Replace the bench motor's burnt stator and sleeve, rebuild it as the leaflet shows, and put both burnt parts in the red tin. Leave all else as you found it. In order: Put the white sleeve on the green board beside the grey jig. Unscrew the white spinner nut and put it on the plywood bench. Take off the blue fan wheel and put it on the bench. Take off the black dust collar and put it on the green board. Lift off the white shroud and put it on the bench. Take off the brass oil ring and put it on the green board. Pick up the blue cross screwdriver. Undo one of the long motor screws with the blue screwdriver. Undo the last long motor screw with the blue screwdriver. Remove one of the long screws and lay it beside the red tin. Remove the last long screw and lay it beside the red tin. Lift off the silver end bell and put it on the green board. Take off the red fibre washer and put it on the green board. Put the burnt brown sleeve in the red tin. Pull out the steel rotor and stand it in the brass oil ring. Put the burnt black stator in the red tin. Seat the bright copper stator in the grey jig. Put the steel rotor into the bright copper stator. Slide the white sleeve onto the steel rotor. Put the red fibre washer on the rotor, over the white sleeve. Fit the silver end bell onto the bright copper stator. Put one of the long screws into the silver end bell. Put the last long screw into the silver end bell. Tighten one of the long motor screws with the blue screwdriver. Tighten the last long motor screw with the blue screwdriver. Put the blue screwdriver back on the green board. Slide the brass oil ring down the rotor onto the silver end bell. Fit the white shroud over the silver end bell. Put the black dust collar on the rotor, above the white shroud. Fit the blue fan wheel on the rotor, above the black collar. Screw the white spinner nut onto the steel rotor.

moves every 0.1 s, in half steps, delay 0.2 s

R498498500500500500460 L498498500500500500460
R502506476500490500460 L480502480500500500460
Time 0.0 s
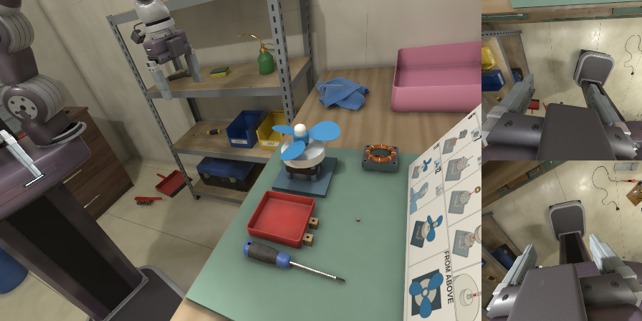C535 R375553338499600499436499423094e319456335 L450551414500600500436500423094e389459408

R508518440500474500460 L451510449500500500460
R513526413500464498474 L431514427
R516526405500460498500 L423516422
R515526407500460498500 L425516424
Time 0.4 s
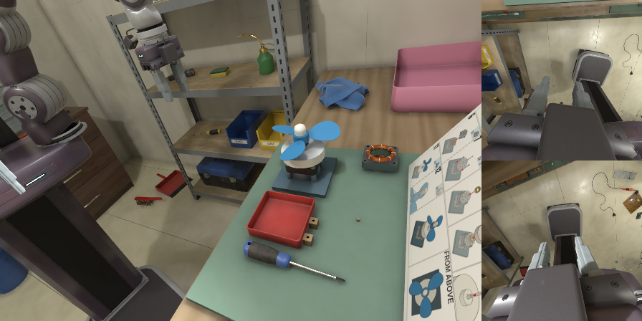C535 R377557328499600500448500414030e322457332 L442553406500600500436500423043e383457405

R515528409498460500500 L425516424
R515528409496458500500 L425516424
R515528407498458498500 L425518424
R511520429498470498500 L425516424
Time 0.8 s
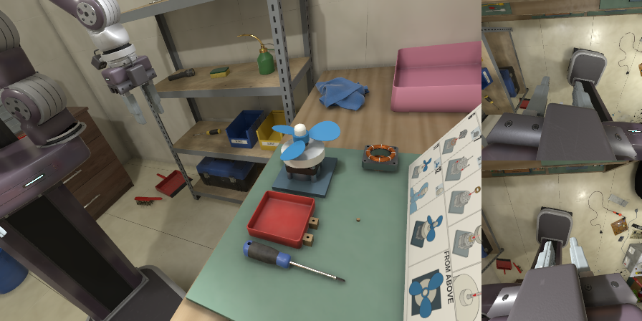C535 R380562311499600501471501404030e328460326 L428557392501600501436501423043e376456402

R503508466 L425516424498502502500e477494488
R499500492 L425516426e483496486
L425516428e488498483
L443512444e493502487
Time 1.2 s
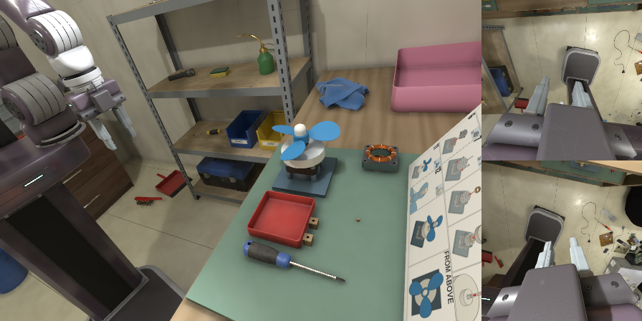C535 R382565300500600501488501401030e333463319 L414560375501600501435501424043e369455400

R500498500500498500500 L473506473e499502494
Le502500500
hold
hold
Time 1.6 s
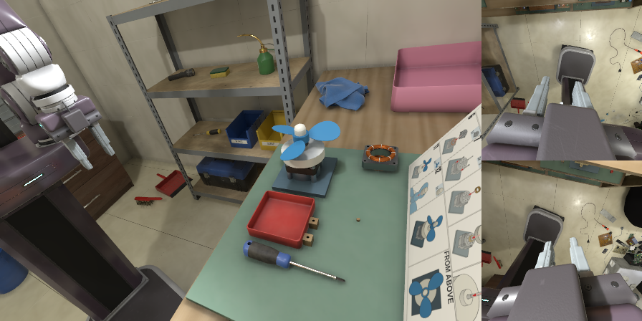C535 R382565300500600500489500401030e333463319 L404563366500600501435500424043e368455397

hold
R496498502 L496498500
L496496500
R496498502 L496496500
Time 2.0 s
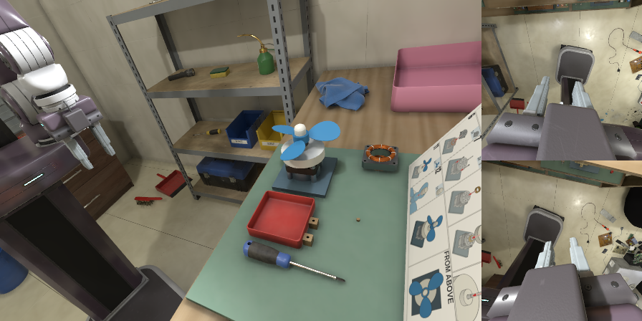C535 R382565300500600500489500401030e333463319 L404563366500600500435500424043e368455397

hold
hold
hold
B503501501
B511505505
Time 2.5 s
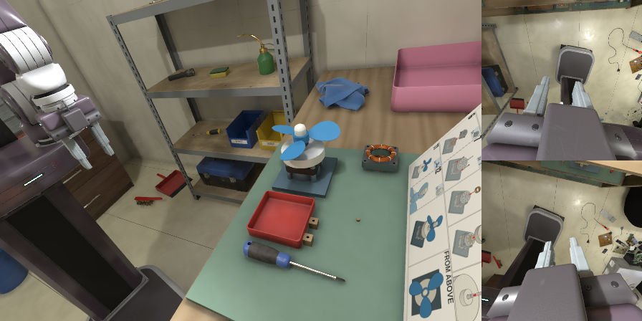C535 R382565300500600500489500401030e333463319 L404562366500600500435500424043e368454397

B521510510
B532515515
R510502499 B541519520
B549522524
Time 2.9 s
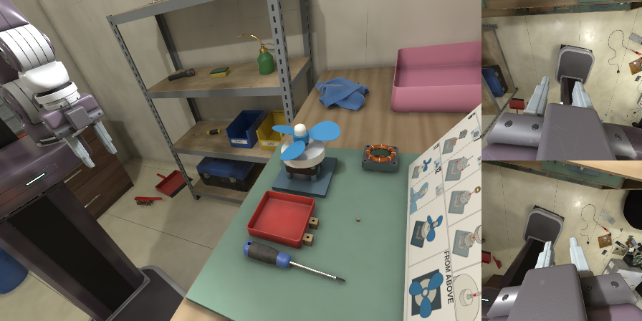C535 R386565300500600500490500400030e338463318 L407562366500600500436500423043e372454397

B555525527
B559528529
B562529530
B562529529
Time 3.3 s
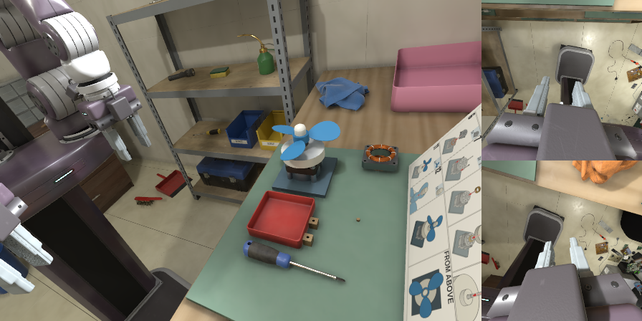C535 R413565299500600500497500400030e363463314 L430562367500600500442500419043e391454395

B560528529
B555526527
B550523524
B542519520
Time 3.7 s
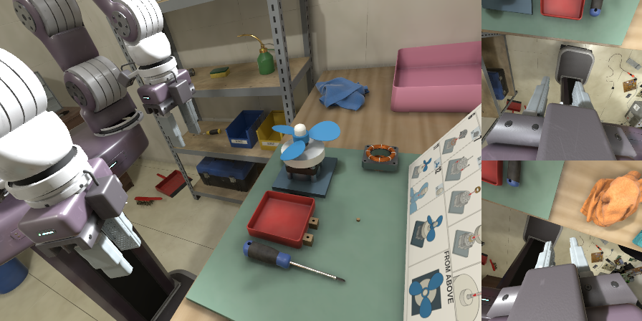C535 R448565300499600500506500400030e396463312 L459563369500600500449500414043e417454394

B533515516
B523510511
B512505505
hold
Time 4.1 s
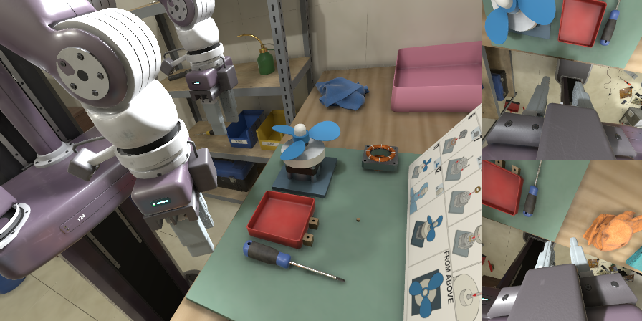C535 R472565304499600500512500401030e419463311 L479563373500600500454500411043e435454395

L492496499501500498500
L496498499
hold
hold
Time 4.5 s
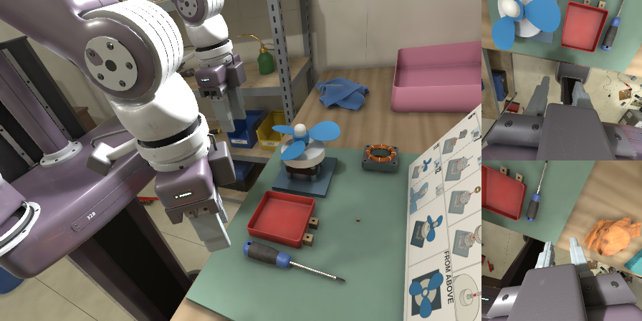C535 R475565304500600500513500401030e423463311 L481562374500600500455500411043e438454396

hold
hold
hold
R496500501 L496500501
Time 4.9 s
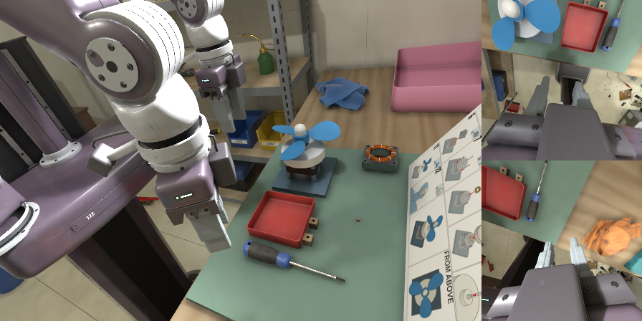C535 R476565304499600500513500401030e424463311 L482563373500600500455500411043e439454395

R498510499e500512500 L498510499e500512500
R500526500e500528500 L500526500e500528500
R500542500e502542501 L500542500e503542499
R497548501e502546501 L497548501e503544499
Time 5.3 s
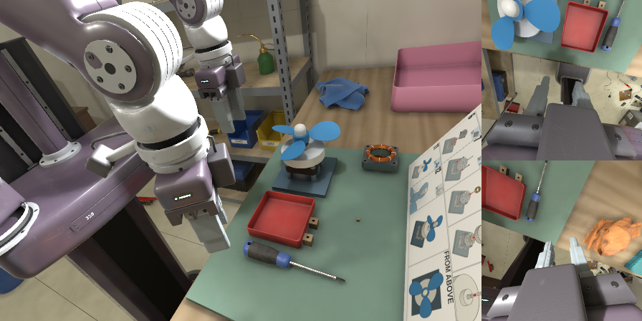C535 R476566304500600500513500401030e424464311 L482563373500600500455500411043e439455395

R497544501e500544500 L497544501e500544500
R498532499e496538501 L498532499e495540502
R498516499e496524501 L498516499e495524502
hold
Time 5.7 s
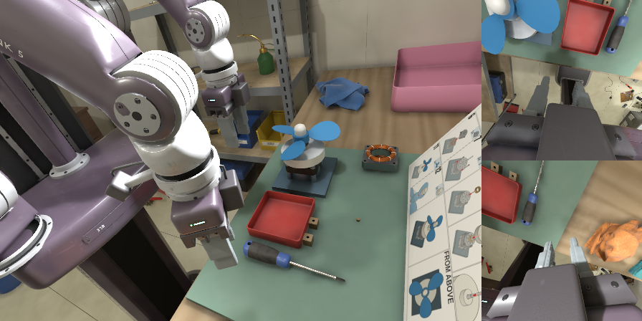C535 R476576304500600500513500401030e424473311 L482573374500600500455500411043e439464395

R497498501
hold
L497500501
hold
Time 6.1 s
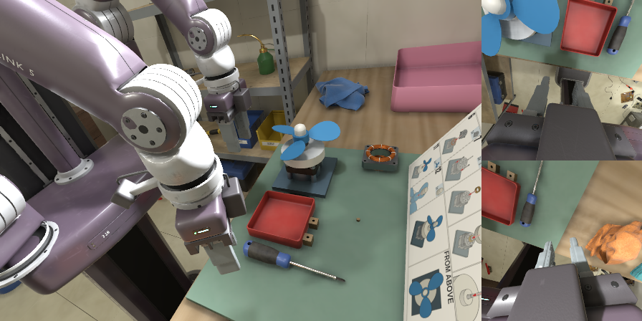C535 R476578304500600500513500401030e423476311 L482575373500600500455500411043e439467395

E487503
E460508
E425515
E393521
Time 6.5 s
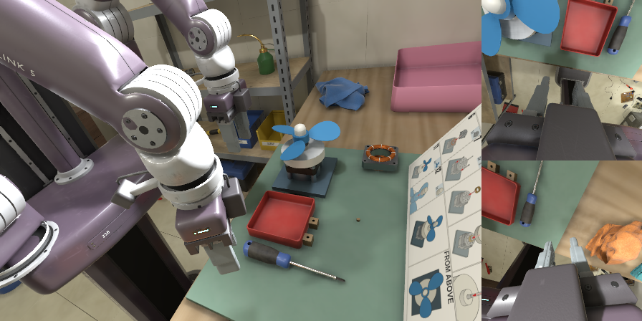C535 R476578304500600500513500401030e423476311 L482575374500600500455500411043e439467395

E373525
E369526
E381523
E408518
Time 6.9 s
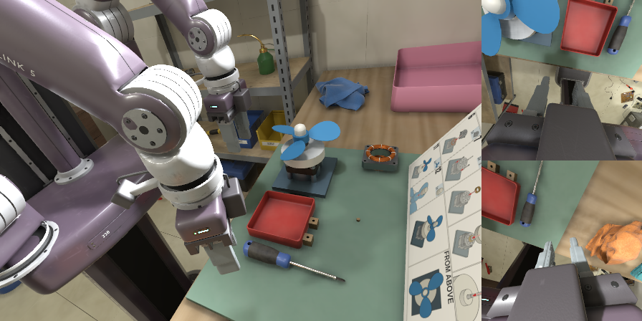C535 R476578304500600500513500401030e423476311 L482575374500600500455500411043e439467395

E444511
hold
hold
hold
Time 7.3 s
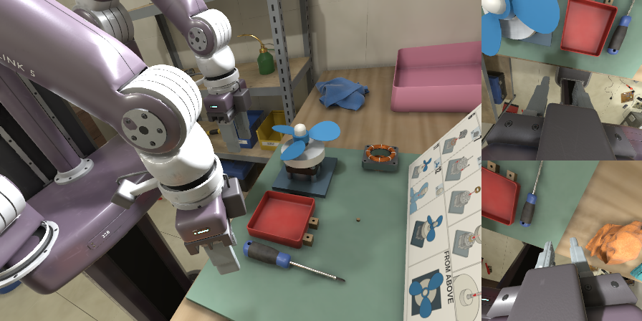C535 R476578304500600500513500401030e423476311 L482575374500600500455500411043e439467395

hold
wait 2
R533510477504496486497
R568522454509494472500
R584528441510494465500
